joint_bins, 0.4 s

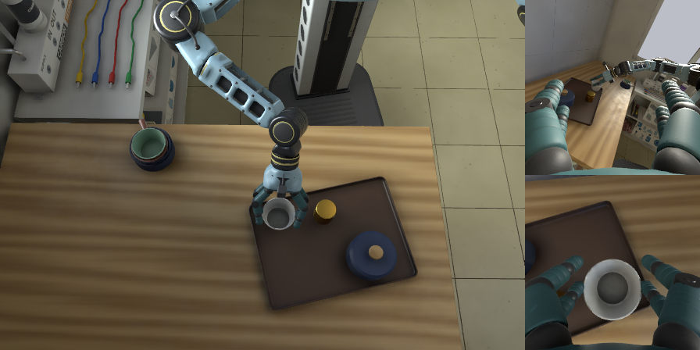R joints 63 65 -81 108 -145 62 -16, 574 -327 93, 63 -18 -75, -28 -96 0, 68, tips 19 -42 131, 19 42 131, -19 44 131, -19 -45 130. L joints 28 37 3 97 -60 86 -124, 484 192 348, 10 -99 -7, -93 -12 34, 112, tips 19 66 131, 19 -66 131, -19 -66 131, -19 66 131. Torso joints 635. Base. Camera 810 -411 1030, -34 6 -94, 17 99 1

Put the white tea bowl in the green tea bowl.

121 183 133 163 134 128 142 156 128 128 128 128 128 128 128 127 128 128 130 128 128 128 128 128 128 128 128 255 128 128 128 128 128 128 128 128 128 128 128 128 128 128 128 128
